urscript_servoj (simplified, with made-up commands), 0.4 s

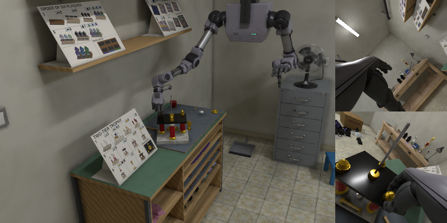R joints 29 19 55 42 -57 -45, 598 -405 181, -1 -1 -100, 90 43 -1, 25, tips 15 26 125, 22 66 125, 5 67 126, -11 40 66, -27 38 60. L joints -30 12 136 0 -20 0, 422 285 427, 76 4 -65, -65 20 -74, 96, tips 15 12 123, 26 -105 124, 5 -106 125, -16 -106 122, -40 -102 103. Torso joints 681. Base. Camera 2245 535 975, -81 -44 -38, -46 89 -4
right: servoj([0.5087, 0.3391, 0.9552, 0.7268, -1.0007, -0.7806])
right: rq_move(189)
right: set_thumb([0.015, 0.026, 0.125])
right: set_index([0.022, 0.066, 0.125])
right: set_middle([0.005, 0.067, 0.126])
right: set_ring([-0.011, 0.040, 0.066])
right: set_little([-0.027, 0.038, 0.060])
left: servoj([-0.5236, 0.2092, 2.3742, -0.0001, -0.3516, 0.0008])
left: rq_move(0)
left: set_thumb([0.015, 0.012, 0.123])
left: set_index([0.026, -0.105, 0.124])
left: set_middle([0.005, -0.106, 0.125])
left: set_ring([-0.016, -0.106, 0.122])
left: set_little([-0.040, -0.102, 0.103])
set_torso([0.681])
set_base([0.000, 0.000, 0.0000])

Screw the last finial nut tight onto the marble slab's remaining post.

right: servoj([0.3968, 0.1845, 1.0655, -0.0535, -0.8664, 0.3807])
right: rq_move(245)
right: set_thumb([0.019, 0.059, 0.112])
right: set_index([0.021, 0.051, 0.120])
right: set_middle([0.005, 0.050, 0.119])
right: set_ring([-0.011, 0.040, 0.063])
right: set_little([-0.027, 0.038, 0.057])
left: servoj([-0.5221, 0.2059, 2.3755, 0.0039, -0.3543, -0.0052])
